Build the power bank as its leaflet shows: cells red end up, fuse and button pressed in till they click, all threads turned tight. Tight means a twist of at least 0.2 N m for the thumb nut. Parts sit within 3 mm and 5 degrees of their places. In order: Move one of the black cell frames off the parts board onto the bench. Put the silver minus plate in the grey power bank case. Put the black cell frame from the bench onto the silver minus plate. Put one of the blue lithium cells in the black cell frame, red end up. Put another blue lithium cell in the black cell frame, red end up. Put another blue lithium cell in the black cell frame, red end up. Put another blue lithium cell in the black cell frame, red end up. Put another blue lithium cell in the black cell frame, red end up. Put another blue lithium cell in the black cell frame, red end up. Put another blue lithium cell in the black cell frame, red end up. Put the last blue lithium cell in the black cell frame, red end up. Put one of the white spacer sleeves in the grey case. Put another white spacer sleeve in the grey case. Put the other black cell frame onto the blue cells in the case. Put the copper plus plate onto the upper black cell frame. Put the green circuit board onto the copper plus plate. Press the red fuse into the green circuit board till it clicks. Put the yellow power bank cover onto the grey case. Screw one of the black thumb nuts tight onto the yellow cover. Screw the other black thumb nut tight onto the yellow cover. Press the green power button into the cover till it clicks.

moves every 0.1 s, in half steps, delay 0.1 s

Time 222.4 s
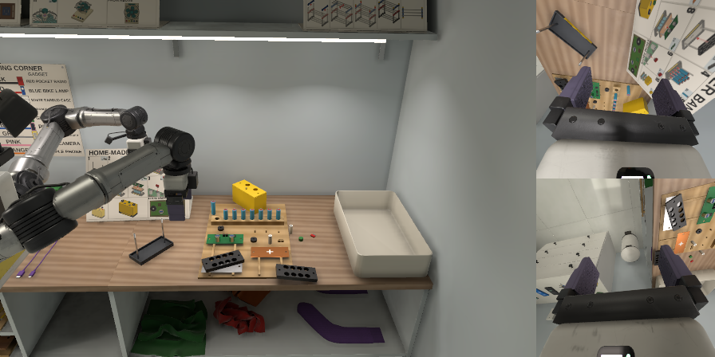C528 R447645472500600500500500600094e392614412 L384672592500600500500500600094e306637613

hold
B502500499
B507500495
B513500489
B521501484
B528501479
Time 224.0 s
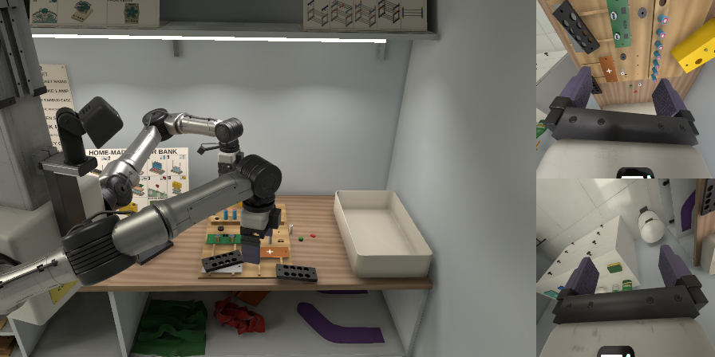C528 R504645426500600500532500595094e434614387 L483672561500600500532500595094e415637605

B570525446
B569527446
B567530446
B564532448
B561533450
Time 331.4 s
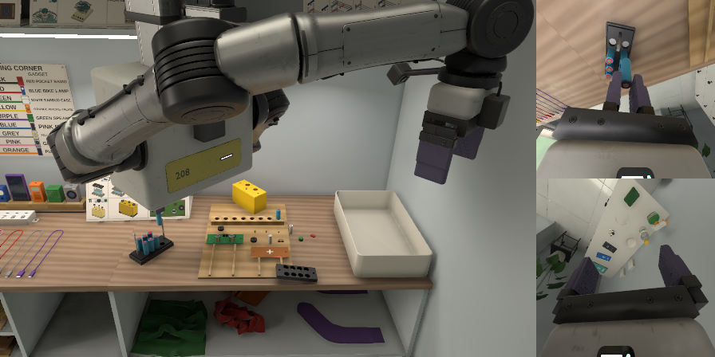C528 R561562370500600500570500571094e481532366 L406702551500600500579500439016e483639571

L503570501
L501560502
L502550499
L502530499
Le503508492
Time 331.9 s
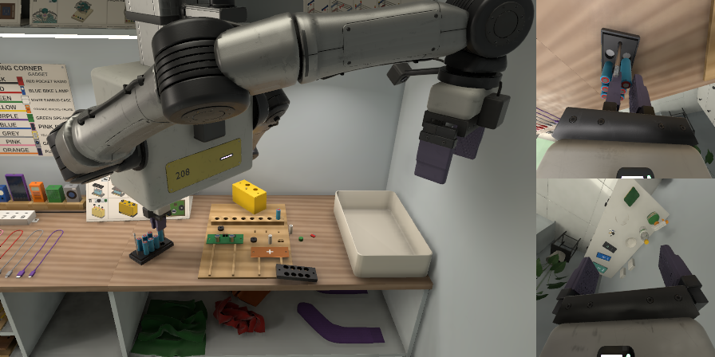C528 R561562370500600500570500571094e481532366 L406718551500600500579500438016e481644567

hold
hold
L500500500
L501504502
L501508502
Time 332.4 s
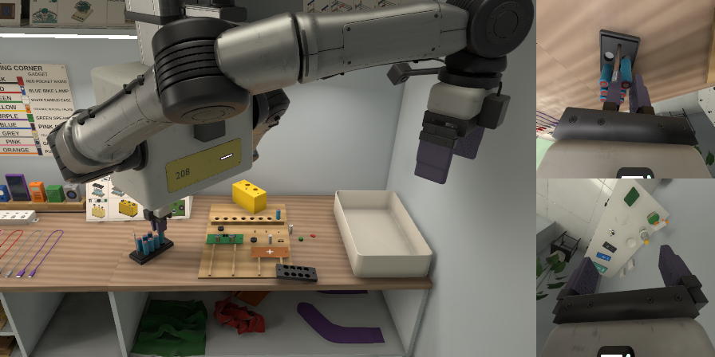C528 R561562370500600500570500571094e481532366 L406719551500600500579500438016e481644566

L502510499
L500510500
L500510500
L500510500
L500510500
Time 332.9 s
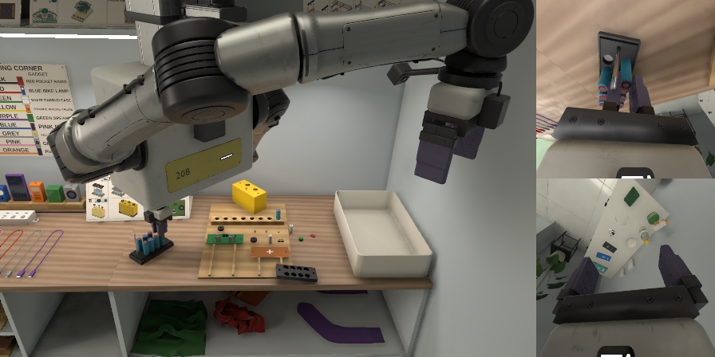C528 R561562370500600500570500571094e481532366 L406722551500600500579500438016e481645565

L500510500
L500508500
L501508502500500500510
L503508501499500498507
hold
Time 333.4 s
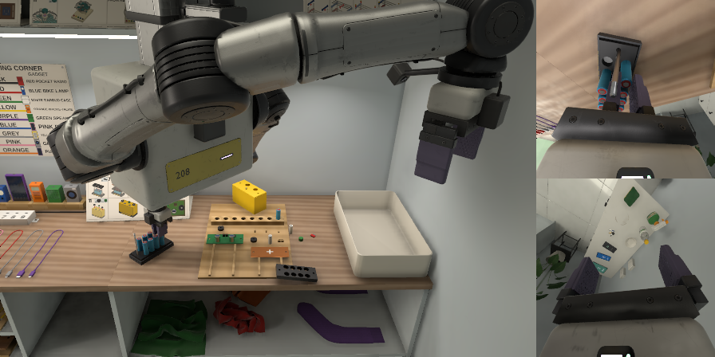C528 R561562370500600500570500571094e481532366 L406723551500600500579500438019e481646565

hold
hold
hold
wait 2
L500480500
L500458500
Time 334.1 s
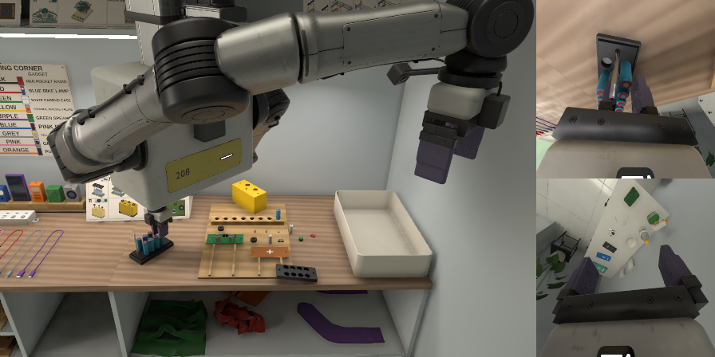C528 R561562370500600500570500571094e481532366 L406723551500600500579500438023e481645565

L498432501
L504420503500500500506
L528422510e539474532
L557438523
L586462532500502500500
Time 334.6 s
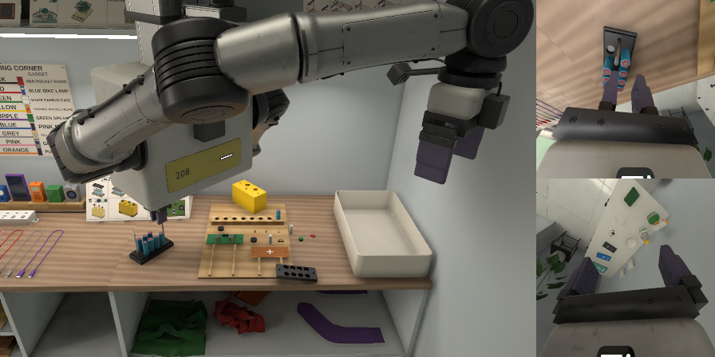C528 R561562371500600500570500571094e481532366 L410705553500600500579500439029e489638573

L601484538500504500500
L609500541
L609506541499502498500
L606510540499504498500e598470508
L606512540e598468502
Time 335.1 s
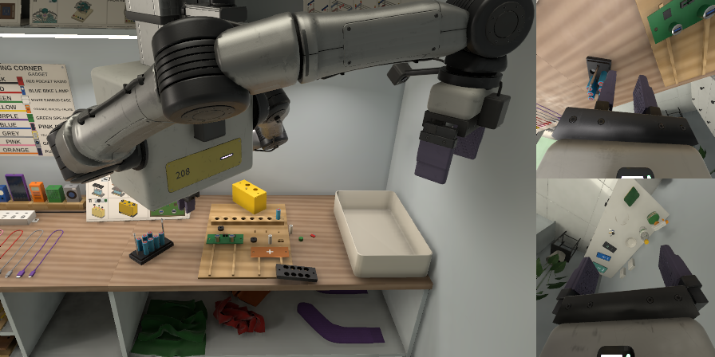C528 R561562370500600500570500571094e481532366 L436702563500600500577500437029e515630579

L606512540500502500500
L605512543500502500500
L607512542500504500500
L607512542
L606512540500502500500
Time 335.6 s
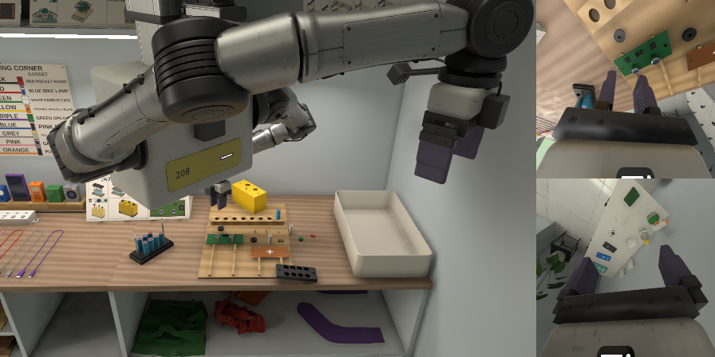C528 R561562370500600500570500571094e481531366 L464705574500600500575500434029e537618579

L607512542500504500500
L606512540
L604512541500504500500
L604516541
L604522541500502500500
